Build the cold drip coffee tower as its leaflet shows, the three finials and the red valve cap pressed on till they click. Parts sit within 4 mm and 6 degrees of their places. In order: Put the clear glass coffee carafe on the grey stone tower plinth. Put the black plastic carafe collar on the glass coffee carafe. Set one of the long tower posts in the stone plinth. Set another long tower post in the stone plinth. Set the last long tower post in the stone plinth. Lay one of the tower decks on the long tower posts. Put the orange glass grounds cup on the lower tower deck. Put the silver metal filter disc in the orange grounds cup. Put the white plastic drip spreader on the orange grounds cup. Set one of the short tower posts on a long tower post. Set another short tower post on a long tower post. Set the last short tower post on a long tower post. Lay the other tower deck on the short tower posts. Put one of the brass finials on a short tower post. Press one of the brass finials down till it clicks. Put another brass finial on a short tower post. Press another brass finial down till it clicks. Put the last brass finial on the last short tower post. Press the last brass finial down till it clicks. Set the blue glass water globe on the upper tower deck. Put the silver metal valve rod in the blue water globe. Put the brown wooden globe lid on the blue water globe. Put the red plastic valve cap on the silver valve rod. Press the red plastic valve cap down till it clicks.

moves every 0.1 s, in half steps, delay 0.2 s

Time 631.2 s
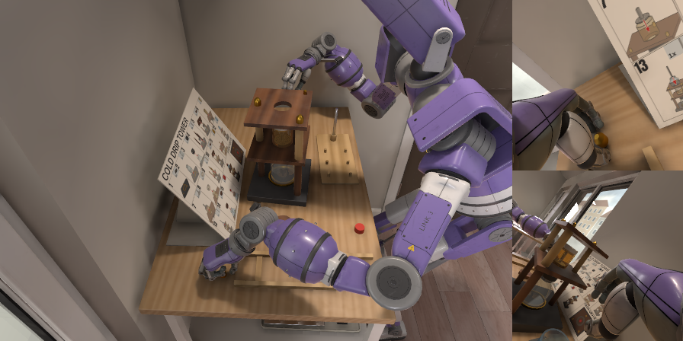C543 R521658519459580456446440441034t515522625i523571626m507571625r490540566e602680532 L465703377500600501600500510032t515476624i524430625m506430625r490460566e553654338

Lt500495500i500504500m500504500
Lt500496500i500504500m500504500
Lt500496500i500504500m500504500
Lt500495500i500504500m500504500
Lt500495500i500504500m500504500
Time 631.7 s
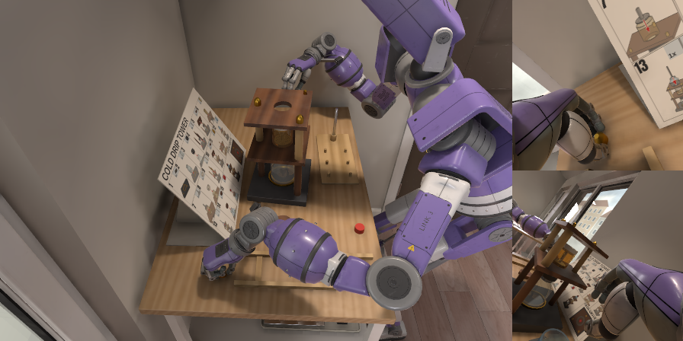C543 R521658519459580456446440441034t515522625i523571626m507571625r490540566e602680532 L465703377500600501600500510018t515469625i524436625m506438625r490460566e553654338

Lt500500499i500504500m500499500
Lt500496498i500501499m500502499
Lt500494498r500499498
L500498500r500500497
L500484500
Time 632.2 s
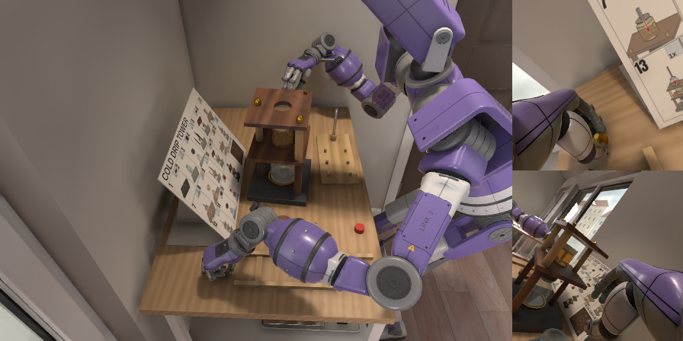C543 R521658519459580456446440441034t515522625i523571626m507571625r490540566e602680532 L465703377500600501600500510014t515468624i524439625m506439625r490460565e553654338

L498468501i499502500m500503499r500500497
L500464500
L500470500
L500482500
hold
